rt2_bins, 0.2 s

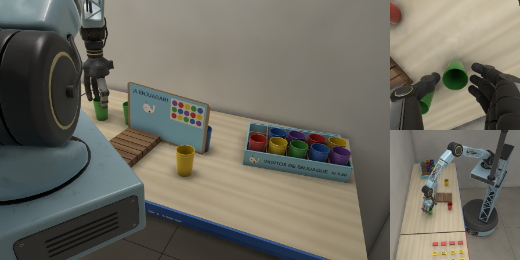R 395 733 90, 1 0 -100, 5 100 0, 69, tips 0 -47 176, 30 46 178, 0 46 178, -30 45 178. Base. Camera 47 -386 584, 53 70 -49, 82 -58 5

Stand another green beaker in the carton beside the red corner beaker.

0 128 128 126 128 128 128 167 128 134 128 128 123 128 128 123 128 128 123 128 128 128 128
